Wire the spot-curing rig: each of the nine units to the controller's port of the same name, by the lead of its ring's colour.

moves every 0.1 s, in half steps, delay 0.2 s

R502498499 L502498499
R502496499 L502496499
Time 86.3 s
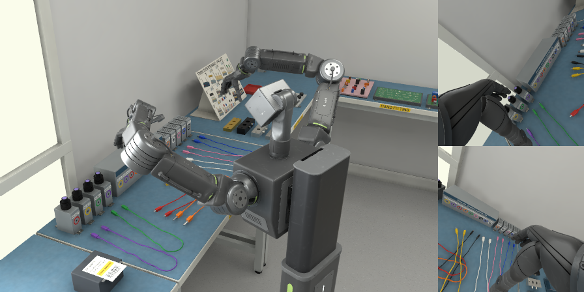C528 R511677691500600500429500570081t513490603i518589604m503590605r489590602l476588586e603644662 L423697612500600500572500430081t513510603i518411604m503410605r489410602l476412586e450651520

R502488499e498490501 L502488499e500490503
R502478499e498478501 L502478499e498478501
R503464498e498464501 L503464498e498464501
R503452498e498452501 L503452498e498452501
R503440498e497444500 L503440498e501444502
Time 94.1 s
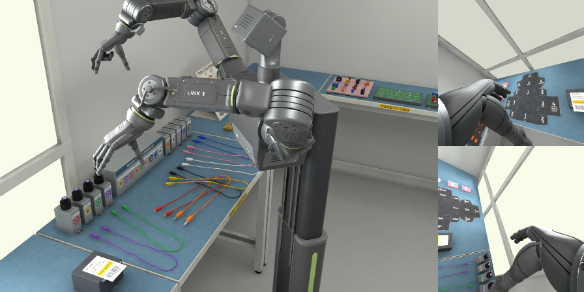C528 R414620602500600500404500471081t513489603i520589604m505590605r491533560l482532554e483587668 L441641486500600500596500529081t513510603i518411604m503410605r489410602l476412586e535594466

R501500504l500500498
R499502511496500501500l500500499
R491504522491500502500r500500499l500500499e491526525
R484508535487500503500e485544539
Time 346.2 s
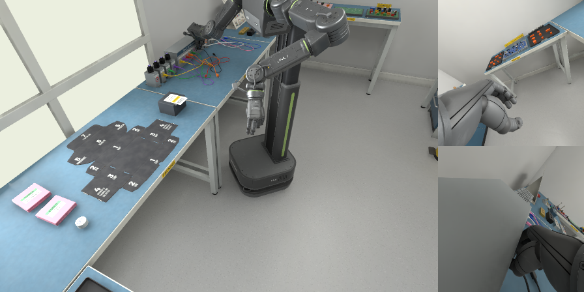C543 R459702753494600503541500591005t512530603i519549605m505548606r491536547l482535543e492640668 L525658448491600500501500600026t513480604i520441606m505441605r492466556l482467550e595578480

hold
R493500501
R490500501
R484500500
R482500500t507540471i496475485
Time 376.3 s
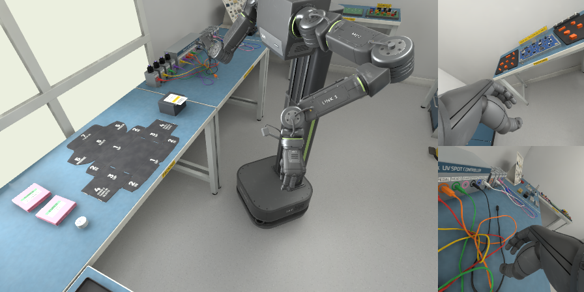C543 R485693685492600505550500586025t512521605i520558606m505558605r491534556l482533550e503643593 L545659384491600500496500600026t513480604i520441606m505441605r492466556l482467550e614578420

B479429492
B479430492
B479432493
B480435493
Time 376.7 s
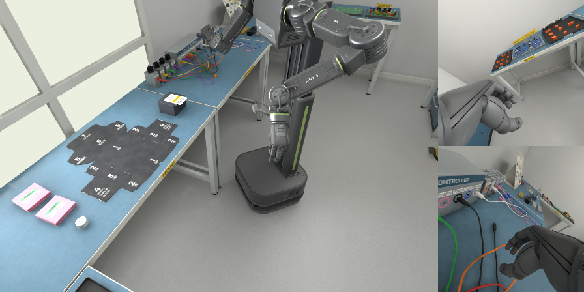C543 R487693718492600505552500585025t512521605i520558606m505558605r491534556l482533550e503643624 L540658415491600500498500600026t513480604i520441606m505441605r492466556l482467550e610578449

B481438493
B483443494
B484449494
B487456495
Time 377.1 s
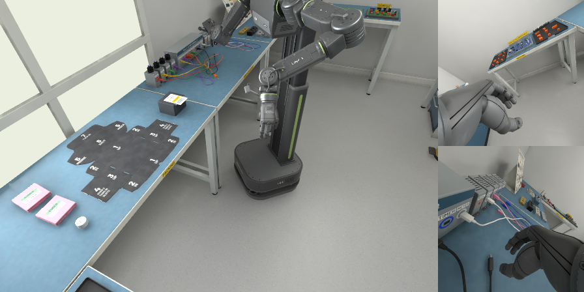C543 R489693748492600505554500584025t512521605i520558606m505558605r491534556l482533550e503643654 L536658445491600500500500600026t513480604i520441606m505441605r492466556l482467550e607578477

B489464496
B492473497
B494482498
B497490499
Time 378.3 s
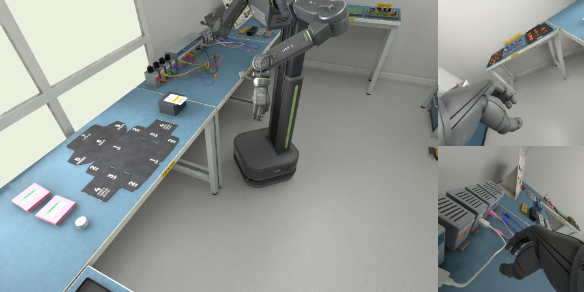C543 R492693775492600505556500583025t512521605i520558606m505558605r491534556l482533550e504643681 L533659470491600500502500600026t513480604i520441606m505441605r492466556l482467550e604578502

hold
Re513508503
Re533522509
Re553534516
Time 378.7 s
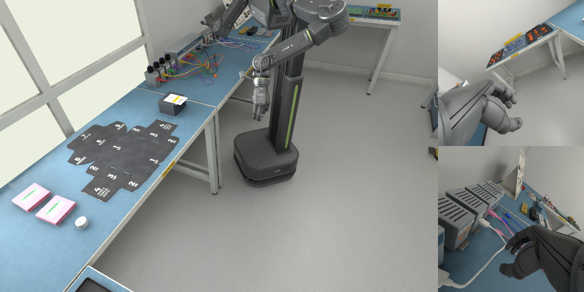C543 R492693775492600505556500583025t512521605i520558606m505558605r491534556l482533550e504643681 L533658470491600500502500600026t513480604i520441606m505441605r492466556l482467550e604578502

Rt500499500i500501500m500501500e564538520
R502500490502492499500
R502500477503484497500
R499500459506472498500e548526457
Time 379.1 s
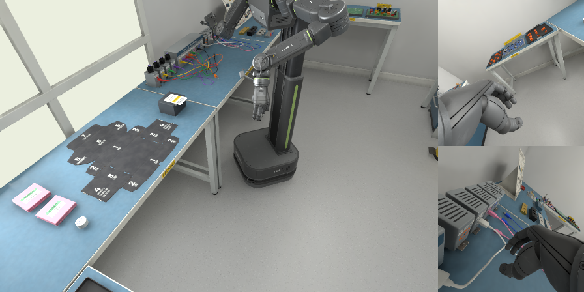C543 R492693775493600505556500583025t512520605i520558606m505558605r491534556l482533550e510647682 L533658471491600500502500600026t513480604i520441606m505441605r492466556l482467550e604578502

R501500445509464495500e563530444
R500500438510456497500e585534442
R500500432512452495500e600534448
R500500432510452497500e609532456
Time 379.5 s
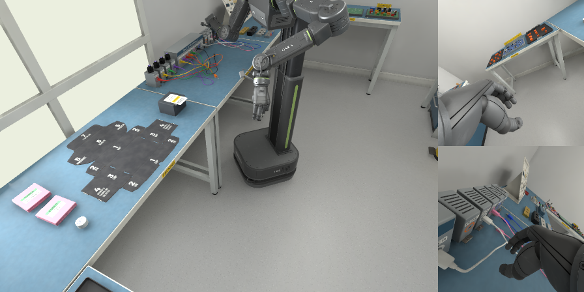C543 R492693770494600507546497589027t512520605i520559606m505559605r491534556l482533550e518651678 L533658471491600500502500600026t513480604i520441606m505441605r492466556l482467550e604578502

R499502430509450498500e613526463
R499502430509450498500e617518472
R498502429508450501500e618512479
R500500429508450501500e619506489
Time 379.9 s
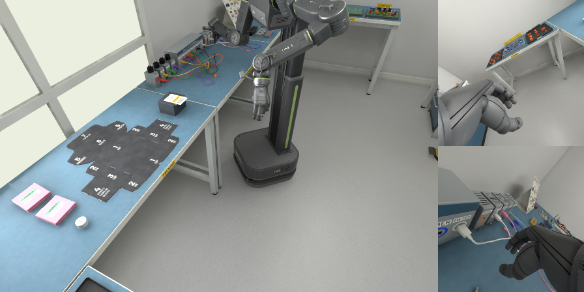C543 R492693760494599512522490597027t512520605i520559606m505559605r491534556l482533550e534656671 L533659470491600500502500600026t513480604i520441606m505441605r492466556l482467550e604578502

R500500429507450502500e618500498
R500500429506450500500e617494509
R500502432504450502500e615488519
R500502432504450502500e611482530
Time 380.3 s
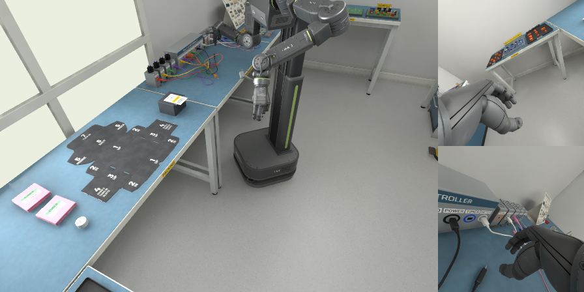C543 R491692748491598515496485599027t512520605i520559606m505559605r491534556l482533550e552658668 L533659470491600500502500600026t513480604i520441606m505441605r492466556l482467550e604579502

R499502433503450503500e607476538
R500502432501450502500e601472549
R499502433501450502500e594468556
R499502433501448502500e587464566
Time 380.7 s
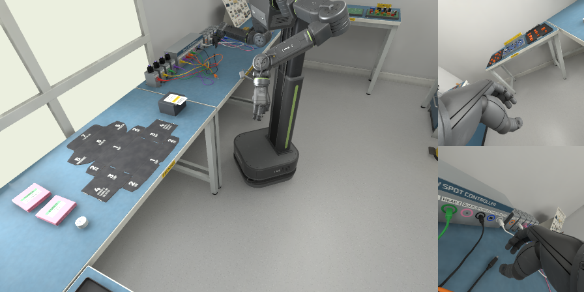C543 R491692737486598515470481594027t512520605i520559606m505559605r491534556l482533550e569656671 L533658470491600500502500600026t513480604i520441606m505441605r492466556l482467550e604579502

R499502433501448502500e579460575
R499502433498448501500e568458584
R499502433498450501500e557456590
R497502434497450500500e545454598
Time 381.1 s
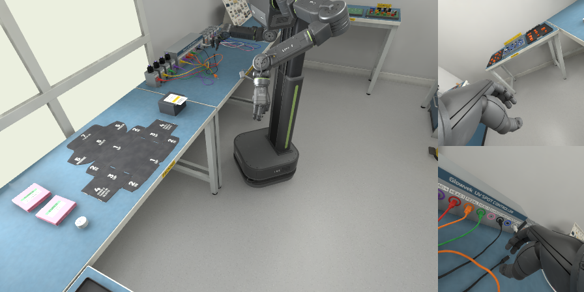C543 R490692727482598512446480582027t512520605i520559606m505559605r491534556l482533550e583651680 L533659470491600500502500600026t513480604i520441606m505441605r492466556l482467550e604578502

R497500434497448500500e534452602
R497500434496448498500e521452605
R497500434497448497500e509454597
R497502434497448497500e498460588
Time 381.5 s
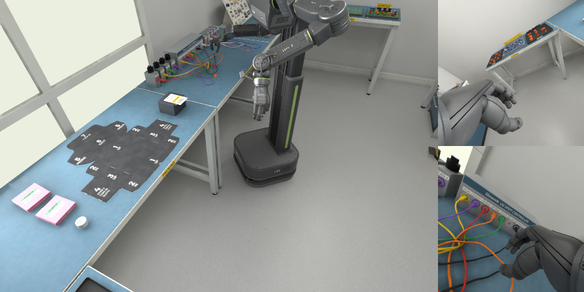C543 R490692716480598507427480565027t512520605i520559606m505559605r491534556l482533550e591644693 L534658470491600500502500600026t513480604i520441606m505441605r492466556l482467550e604579502

R496500436497450497500
R496502436496450495500
R494500437498450494500
R494500437498448494500
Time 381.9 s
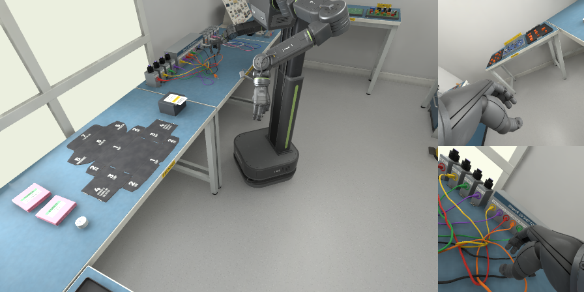C543 R490693705480598500411482543027t512520605i520559606m505559605r491534556l482533550e592638706 L534658470491600500502500600026t513480604i520441606m505441605r492466556l482467550e604579502

R494500437498448494500
R493502435498450491500
R494504434498450491500
R494506434499450490500
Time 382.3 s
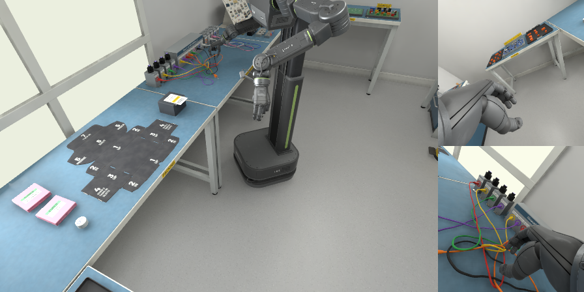C543 R489693694484599494403485518027t512520605i520559606m505559605r491534556l482533550e587634717 L534658470491600500502500600026t513480604i520441606m505441605r492466556l482467550e604579502

R493506435499450490500
R494508437501450489500
R494508437501450489500
R494510437502452490500
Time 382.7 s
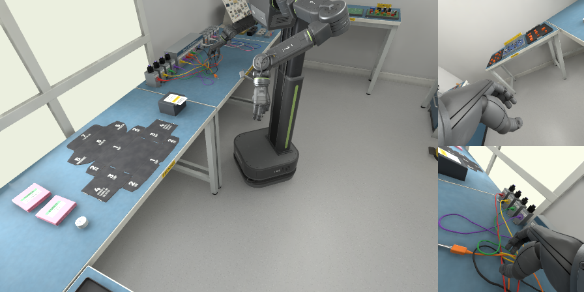C543 R489694683491599491401491492027t512520605i520559606m505559605r491534556l482533550e577631727 L534658470491600500502500600026t513480604i520441606m505441605r492466556l482467550e604579502

R494510440502454490500
R494508450502460490500e410490526
R495506463502468493500e425490519
R495504478
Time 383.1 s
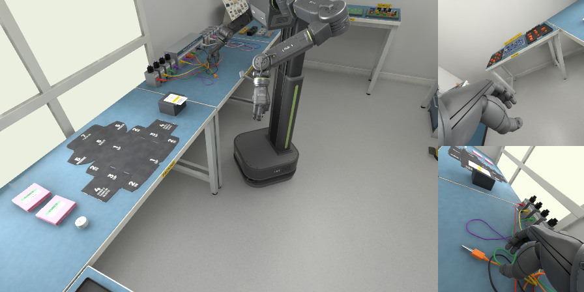C543 R488695673499600490406496467027t512520605i520559606m505559605r491534556l482533550e563630733 L533658471491600500502500600026t513480604i520441606m505441605r492466556l482467550e604579502

R497502490500490497500
hold
hold
R501498502500498500500
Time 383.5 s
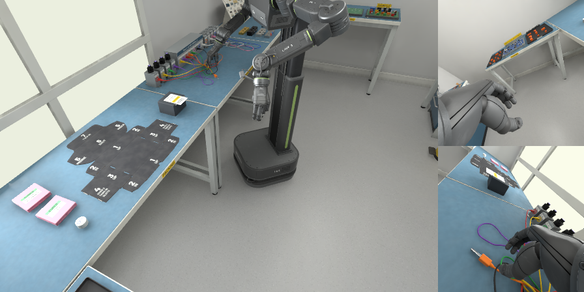C543 R488696668504600492411500454027t512520605i520559606m505559605r491534556l482533550e554629736 L533658470491600500502500600026t513480604i520441606m505441605r492466556l482467550e604579502

hold
hold
hold
hold
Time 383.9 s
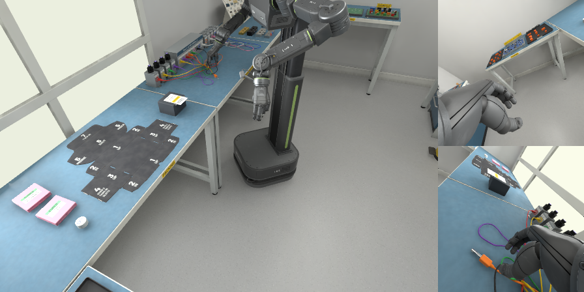C543 R488696668504600492412500453027t512520605i520559606m505559605r491534556l482533550e553629736 L533658470491600500502500600026t513480604i520441606m505441605r492466556l482467550e604579502

hold
hold
R498498501
hold
hold
R501500502
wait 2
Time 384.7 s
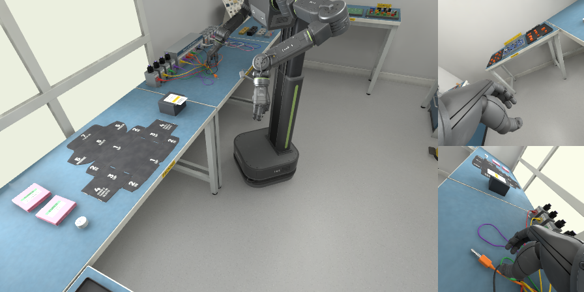C543 R487696668504600492412500453027t512520605i520559606m505559605r491534556l482533550e553629736 L533658470491600500502500600026t513480604i520441606m505441605r492466556l482467550e604579502

R505520493500502500500
R510540487500506500500
R512558480
R515566480500506500500
R511562483
R509554489500504500500
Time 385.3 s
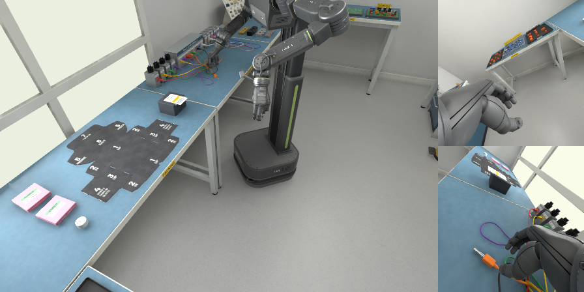C543 R488701666504600492411500455027t512520605i520559606m505559605r491534556l482533550e555632733 L533658471491600500502500600026t513480604i520441606m505441605r492466556l482467550e604579502

R506546495
R503540497
R502528499
hold
